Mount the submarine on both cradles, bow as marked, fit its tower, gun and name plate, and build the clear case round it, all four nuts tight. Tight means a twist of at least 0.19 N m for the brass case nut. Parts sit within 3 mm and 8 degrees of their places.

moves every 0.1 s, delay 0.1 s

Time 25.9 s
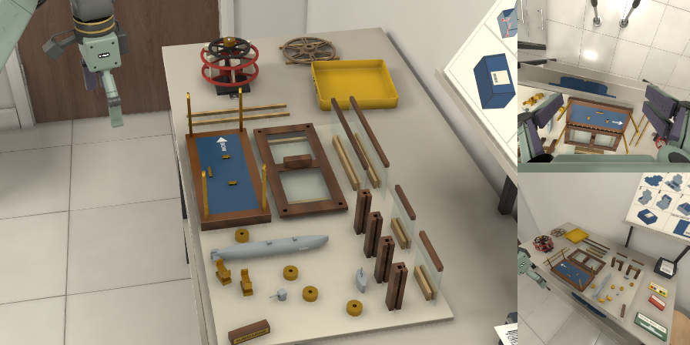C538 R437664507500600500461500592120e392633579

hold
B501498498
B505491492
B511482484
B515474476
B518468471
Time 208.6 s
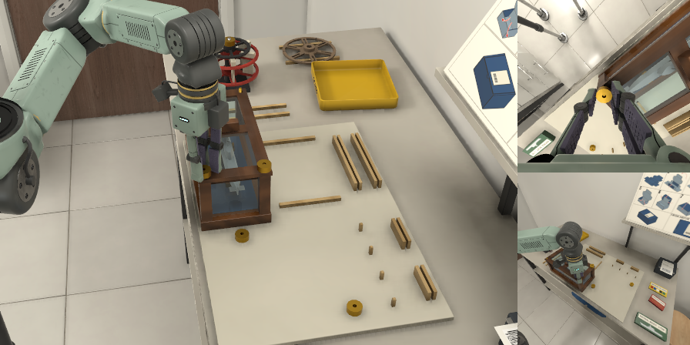C538 R479682488500600500553500585024e419647550

hold
hold
R500501500500489500510
R501500501500476500507
R501500501500460500500e487478496
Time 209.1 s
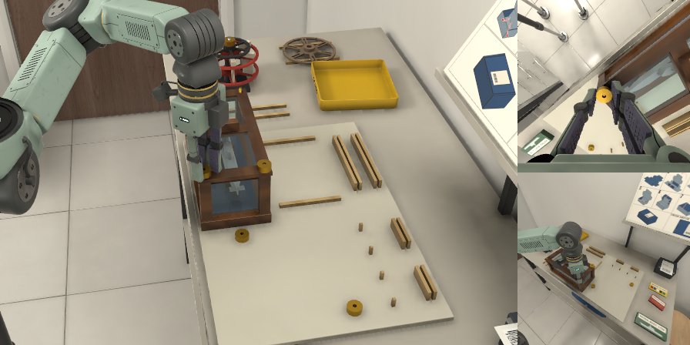C538 R479682488500600500539500592024e418645550

R501500501500447500500
R500500501500441500500e482468491
R500500501500441500500e487477493
R500500501500440500500e493486495
R500500500500440500500e498495498
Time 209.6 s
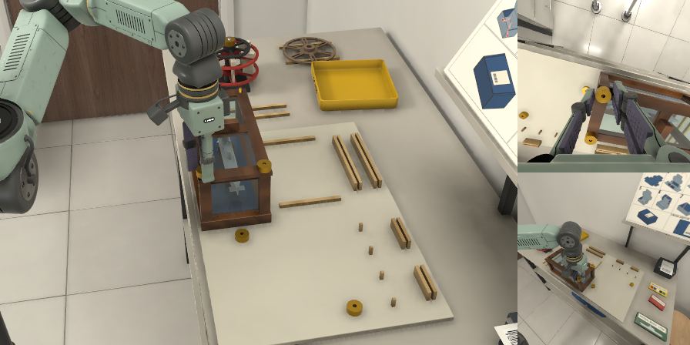C538 R479682488500600500439500579031e411632546

R500500500500441500500e501502501
R501500500500441500500e501502501
R500500500500440500500e499497499
R500500499500441500500e499498499
R500500500500440500500e501503501
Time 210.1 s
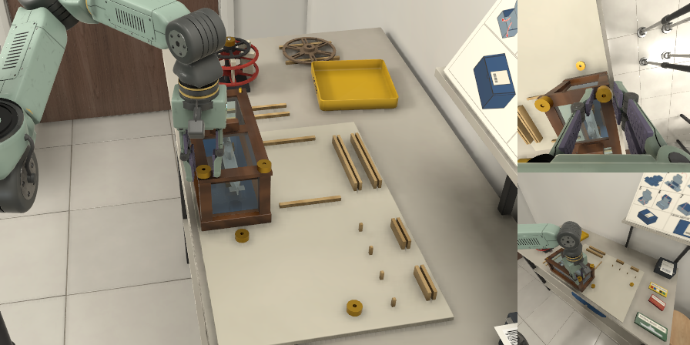C538 R479682488500600500402500479031e411632546

R500500500500441500500e501502501
R500500500500441500500e500501501
R500500500500442500500e499498499
R500500500500441500500e499499499
R500500500500442500500e500500500
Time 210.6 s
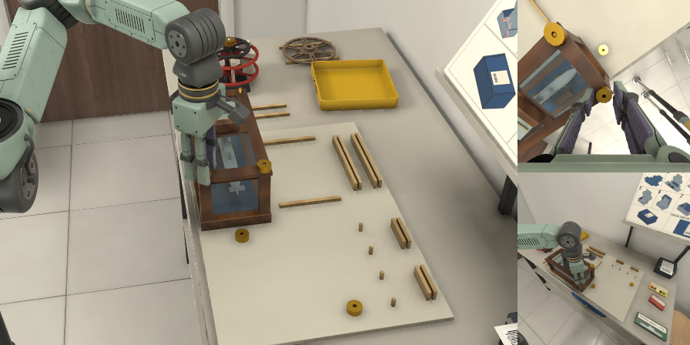C538 R479682488500600500476500403031e411632546

R500500500500441500500e501502501
R500500500500441500500e500498499
R500500500500440500500e500499499
R500500500500441500500e502503501
R500500500500440500500e501502501
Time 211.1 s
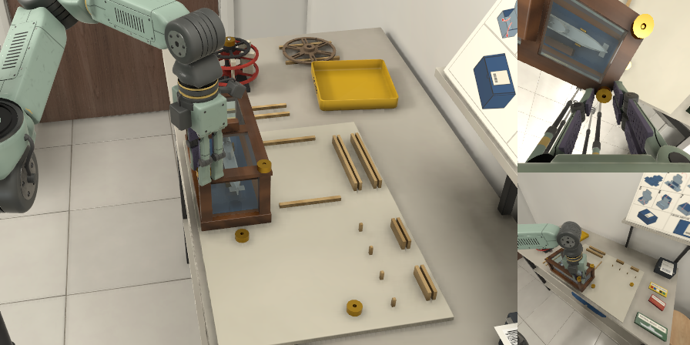C538 R479682488500600500577500436031e411632546

R500500500500440500500e498496498
R500500500500442500500e499497498
R500500500500444500500e497493497
R500500500500456500500e499497499
R500500500500472500490e501502501
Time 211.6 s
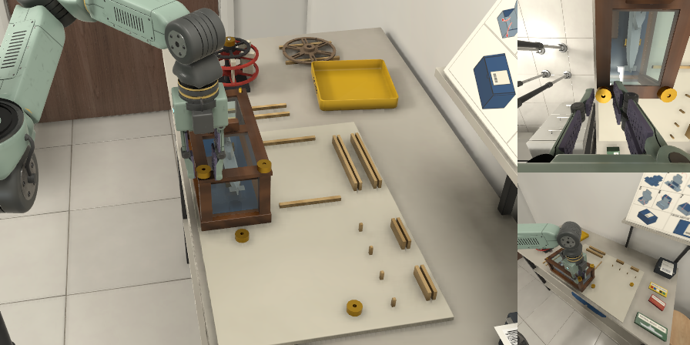C538 R479682488500600500595500533032e410630545

R500500500500498500500
R500500500500522500500
R500500500500541500500
R501500500500554500500
R501500500500558500500e510518505
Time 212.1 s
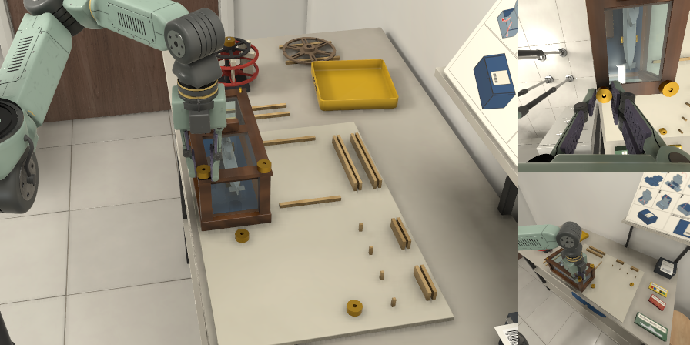C538 R479682488500600500599500487024e414639548

R500500500500560500500e504508502
R500500500500560500500e502505501
R500500500500558500500e500502501
R500500500500559500500e499499500
R500500500500559500500e501501500
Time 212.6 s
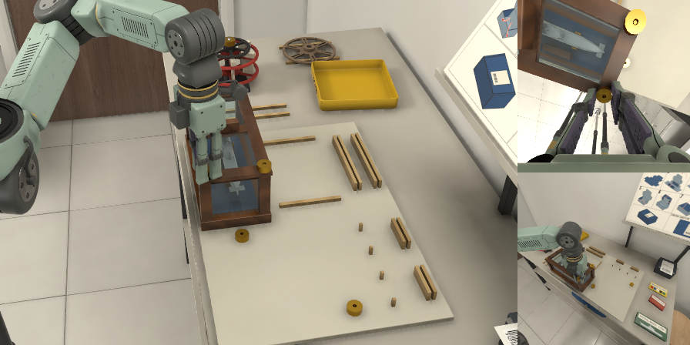C538 R479682488500600500532500405024e415641549

R500500500500560500500e501503501
R500500500500560500500e500500500
R500500500500559500500e499499500
R500500500500560500500e499498499
R500500500500560500500e500500500
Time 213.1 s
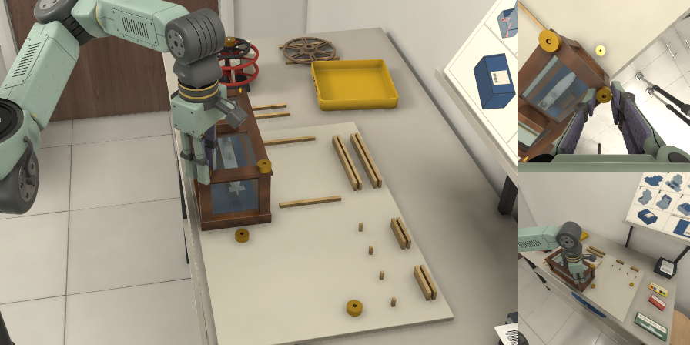C538 R479682488500600500428500430024e416641549

R499500500500559500500e499497499
R499500500500558500500e499498500
R500500500500560500500e502502500
R500500501500560500500e501501500
R500500501500558500500e499499500
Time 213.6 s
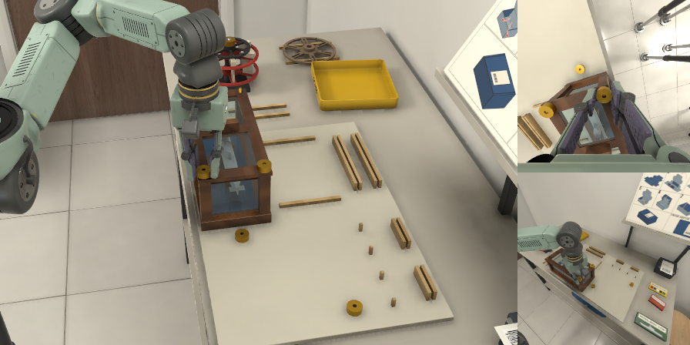C538 R479682488500600499406500535024e416641549

R500500501501559500500e501502501
R500500501501559499500e501502500
R500500501500558499500e498498499
R500500501500558500500e500500500
R500500501500560500500e501503501
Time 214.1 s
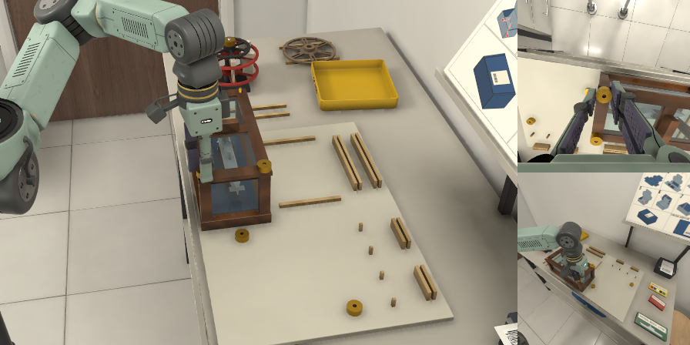C538 R479682488500600500490500599024e416642549

R500500501500558500500
R500500501500547500500e511519503
R501500501500534500500
R500500500500519499500
hold
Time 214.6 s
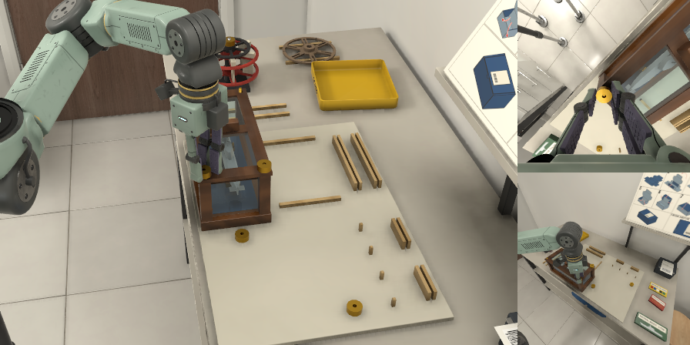C538 R479682488500600499562500579024e420649550

hold
R501500500501487500510
R501500500501472500507
R500500500500458500500e487477496
R500500500499447500500
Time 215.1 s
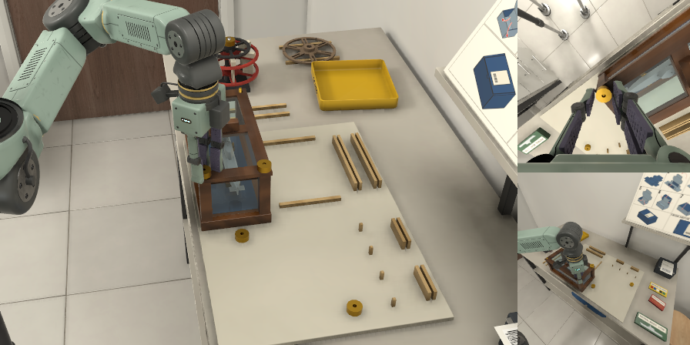C538 R479682488500600500529500596032e417643549

R500500500500441500500e482467492
R500500500500441500500
R500500500500441500500e490483495
R500500501500441500500e498499500
R500500500499442500500e500502501
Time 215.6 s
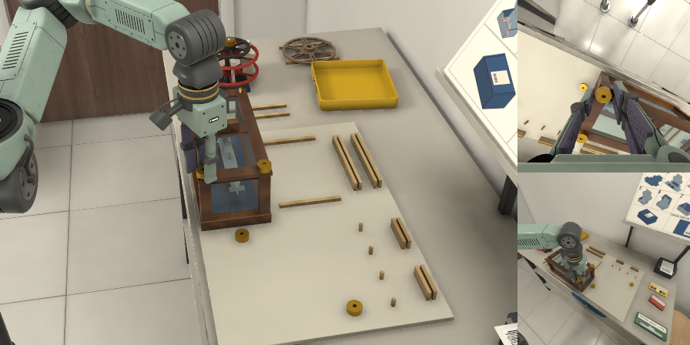C538 R479682488500600500426500568032e411632546

R500500500500441500500e499501501
R500500500500442500500e499500500
R500500500500440500500e500502501
R500499500500441500500e500500500
R500500499500441500500e500499500
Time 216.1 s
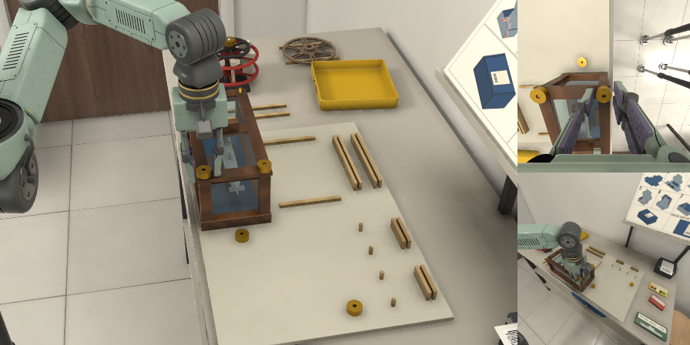C538 R479682488500600500407500463032e411632546

R500500500500442500500e499499500
R500500500500440500500e500501500
R500500500500441500500e502504501
R500500500500442500500e500500500
R500500500500441500500e499496498
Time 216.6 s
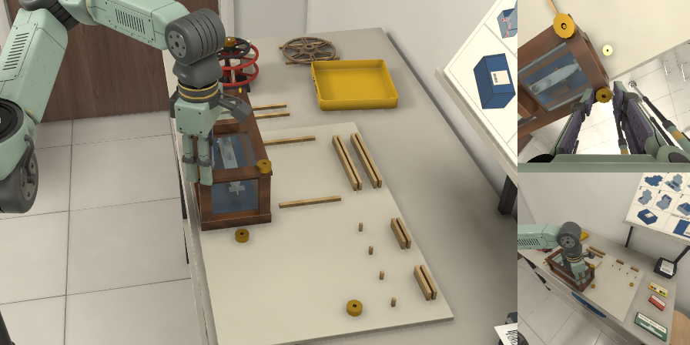C538 R479682488500600500493500400032e411632546

R500500500500442500500e500499499
R500500500500441500500e502504501
R500500500500442500500e500500500
R500500500500441500500e500498499
R500500500500440500500e501500500
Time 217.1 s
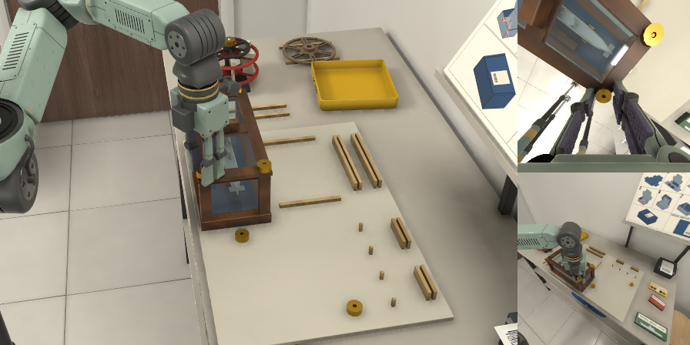C538 R479682488500600500586500449032e411632546

R500500500500441500500e501502501
R500500500500443500500e497494498
R500500500500454500500
R500500500500469500490e496491496
R500500500500494500500
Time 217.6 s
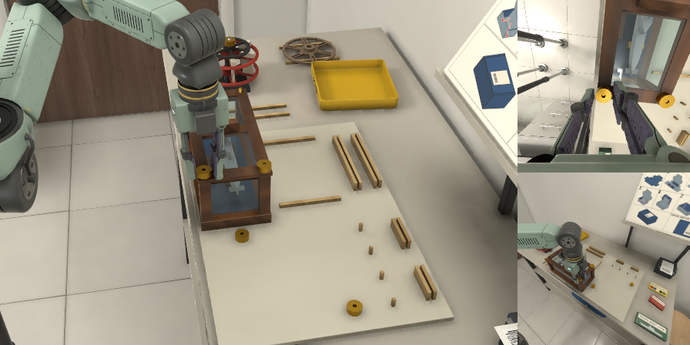C538 R479682488500600500593500538031e409628545

R500500500500521500500e508518507
R500500500500541500500
R501500500500553500500
R501500500500559500500e513525508
R501500500500560500500e508516505
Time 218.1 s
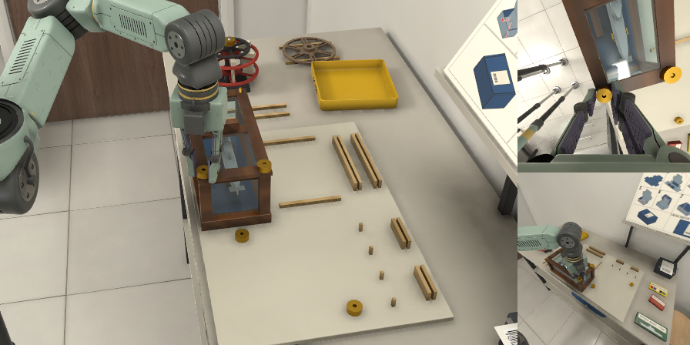C538 R479682488500600500593500464024e415640549

R501500500499559500500e501504501
R501500500500558500500e499499500
R500500500500560500500e501502501
R500500500500560500500e501501500
R500500500500560500500e497495499
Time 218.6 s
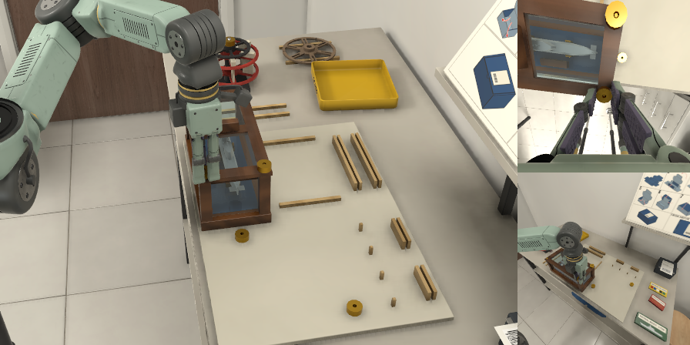C538 R479682488500600500509500400024e416642549

R500500500500560500500e496494499
R500500500500560500500e500502501
R500500500500559500500e501503501
R500500500500558500500e499499500
R500500500500558500500e500500500
